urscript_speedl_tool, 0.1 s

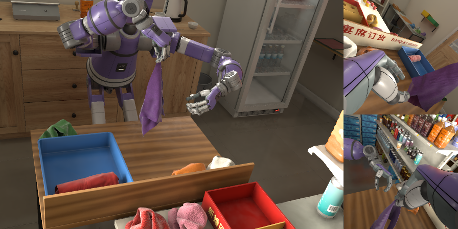R 39 524 1272, 9 97 24, 93 0 -36, 0, tips 13 42 125, 20 50 125, 4 51 126, -12 47 122. L 190 721 1301, -92 38 4, -3 -18 98, 30, tips 15 -24 124, 21 -69 125, 4 -69 125, -12 -70 122. Base. Camera 927, 8 52 85, 99 -16 0

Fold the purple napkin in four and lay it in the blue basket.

speedl(in_tool([0.007, -0.016, -0.003, 0.12, -0.02, -0.51]), a=5) # right
rq_move(255) # right
set_thumb([0.000, 0.000, 0.000]) # right
set_index([0.000, 0.000, 0.000]) # right
set_middle([0.000, 0.000, 0.000]) # right
set_ring([0.000, 0.000, 0.000]) # right
speedl(in_tool([-0.001, -0.018, 0.033, -0.28, 0.17, -0.01]), a=5) # left
rq_move(176) # left
set_thumb([0.000, 0.000, 0.000]) # left
set_index([0.000, 0.000, 0.000]) # left
set_middle([0.000, 0.000, 0.000]) # left
set_ring([0.000, 0.000, 0.000]) # left
set_base([0.000, 0.000, 0.00])
